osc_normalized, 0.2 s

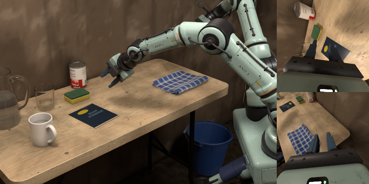R 173 -626 191, 79 20 -59, 29 -95 7, 27. L 520 -168 135, 55 -43 -71, -64 34 -69, 40. Camera 339 1130 706, 4 -90 -43, -100 -5 1

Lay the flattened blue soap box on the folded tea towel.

[0.000, 0.000, 0.000, 0.000, 0.000, 0.000, 0.44, 0.208, 0.159, -0.157, 0.035, -0.073, 0.122, 0.14]
